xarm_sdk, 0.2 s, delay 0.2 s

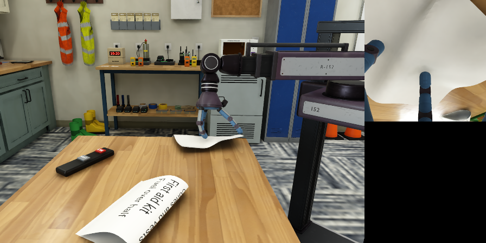R 471 -297 921, 22 19 -96, 46 84 28, 115, tips 0 -71 147, 97 56 127, -12 7 147. Camera 1148 289 1260, -65 -69 -31, -73 68 1
arm.set_servo_cartesian([471.4, -297.0, 920.9, 163.8, 5.5, 149.9])
arm.set_gripper_position(686)
arm.move_thumb(0.0, -70.9, 146.9)
arm.move_index(96.6, 55.9, 127.5)
arm.move_middle(-11.8, 6.7, 146.9)

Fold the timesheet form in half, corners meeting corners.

arm.set_servo_cartesian([471.4, -297.3, 914.7, 170.5, 3.8, 150.4])
arm.set_gripper_position(685)
arm.move_thumb(0.0, -71.1, 146.9)
arm.move_index(96.7, 55.6, 127.3)
arm.move_middle(-11.3, 6.2, 146.2)
